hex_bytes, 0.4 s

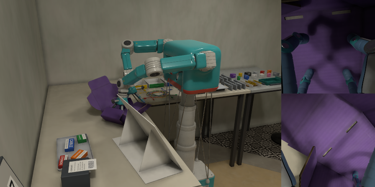R -66 673 1658, 10 99 -12, -56 -5 -83, 126, tips 0 -103 102, 103 0 102, 0 102 102, -103 0 102. L -140 695 1509, -11 98 -15, -98 -13 -14, 85, tips 0 50 124, 49 0 123, 0 -49 123, -49 0 123. Base. Camera 1538, 0 34 94, 100 1 0

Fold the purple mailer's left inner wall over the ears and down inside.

8FC8367E07B48087A00008008008008008008008008008008008008007FE7FF80C8008008004F7800800800800800800800800800800800800800800800
